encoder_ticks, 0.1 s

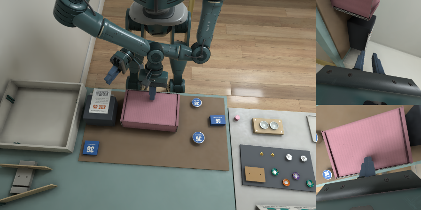R joints 105 7 -121 102 -104 62 103, 455 4 88, 37 -2 -93, -5 -100 0, 0. L joints 32 0 -88 99 -45 -67 -9, 393 -189 98, 87 -47 -13, 15 0 99, 22. Torso joints 383. Base. Camera 888 41 926, -43 -1 -90, -6 100 2
3248,2128,675,3212,867,2758,3223,0,2416,2045,1049,3170,1533,1290,1947,22,383,0,0,2048

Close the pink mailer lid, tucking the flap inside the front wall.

3246,2127,673,3210,868,2756,3222,0,2419,2044,1051,3162,1534,1297,1951,22,382,0,0,2048
